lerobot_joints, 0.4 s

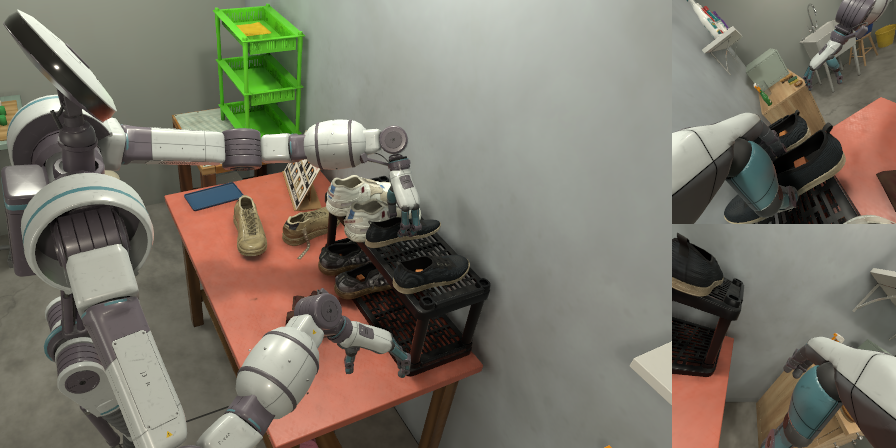R joints 9 58 -11 124 15 -79 65, 567 -444 249, 15 -8 -99, 85 -50 17, 108, tips 22 -7 153, 30 122 154, 6 122 154. L joints 80 4 -53 47 83 -81 -57, 832 -107 372, 0 0 -100, 2 100 0, 39, tips 22 -27 153, 30 -84 154, 6 -87 154. Torso joints 562. Base. Camera -20 -1189 1399, 40 69 -61, 88 -46 7
{"right_j1.pos": 9.1, "right_j2.pos": 57.6, "right_j3.pos": -11.4, "right_j4.pos": 124.0, "right_j5.pos": 15.3, "right_j6.pos": -79.0, "right_j7.pos": 65.4, "right_grip.pos": 91, "right_thumb_x.pos": 21.6, "right_thumb_y.pos": -6.5, "right_thumb_z.pos": 152.8, "right_index_x.pos": 29.7, "right_index_y.pos": 122.3, "right_index_z.pos": 154.3, "right_middle_x.pos": 5.8, "right_middle_y.pos": 122.1, "right_middle_z.pos": 154.2, "left_j1.pos": 80.4, "left_j2.pos": 4.5, "left_j3.pos": -52.5, "left_j4.pos": 47.3, "left_j5.pos": 83.0, "left_j6.pos": -81.2, "left_j7.pos": -57.4, "left_grip.pos": 32, "left_thumb_x.pos": 22.0, "left_thumb_y.pos": -26.6, "left_thumb_z.pos": 152.7, "left_index_x.pos": 30.3, "left_index_y.pos": -84.1, "left_index_z.pos": 154.2, "left_middle_x.pos": 5.7, "left_middle_y.pos": -87.0, "left_middle_z.pos": 154.1, "t1.pos": 561.7, "forward.pos": 0.0, "left.pos": 0.0, "turn_left.pos": 0.0}

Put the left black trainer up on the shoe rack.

{"right_j1.pos": 9.0, "right_j2.pos": 57.6, "right_j3.pos": -11.4, "right_j4.pos": 124.2, "right_j5.pos": 15.2, "right_j6.pos": -79.1, "right_j7.pos": 65.5, "right_grip.pos": 91, "right_thumb_x.pos": 21.7, "right_thumb_y.pos": -6.6, "right_thumb_z.pos": 152.8, "right_index_x.pos": 29.8, "right_index_y.pos": 122.7, "right_index_z.pos": 154.3, "right_middle_x.pos": 5.7, "right_middle_y.pos": 122.6, "right_middle_z.pos": 154.0, "left_j1.pos": 80.9, "left_j2.pos": 0.2, "left_j3.pos": -52.0, "left_j4.pos": 36.0, "left_j5.pos": 83.0, "left_j6.pos": -79.5, "left_j7.pos": -64.5, "left_grip.pos": 20, "left_thumb_x.pos": 24.2, "left_thumb_y.pos": -47.3, "left_thumb_z.pos": 147.8, "left_index_x.pos": 29.9, "left_index_y.pos": -70.6, "left_index_z.pos": 150.8, "left_middle_x.pos": 5.8, "left_middle_y.pos": -81.0, "left_middle_z.pos": 152.3, "t1.pos": 561.6, "forward.pos": 0.1, "left.pos": 0.0, "turn_left.pos": 0.0}
